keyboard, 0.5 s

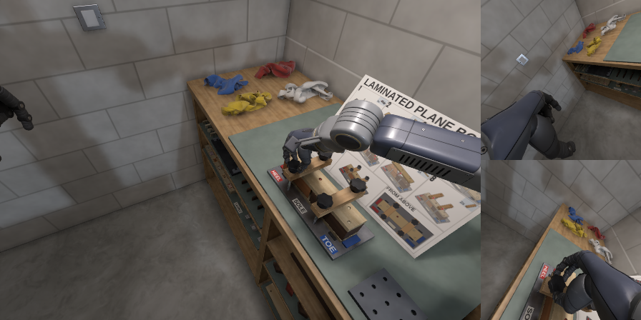R 147 447 417, 0 100 1, -32 -1 95, 24, tips 11 26 124, 27 65 126, 4 64 124, -10 42 57, -22 41 51. L -383 248 288, 0 100 0, 0 0 -100, 44, tips 15 -6 124, 15 -87 125, 6 -44 74, -10 -40 66, -21 -39 59. Base. Head 0 46. Camera 589, 0 72 69, 100 0 0

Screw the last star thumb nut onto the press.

R> w1 e4 x15 thumb 3 0 1 ring 0 1 -1
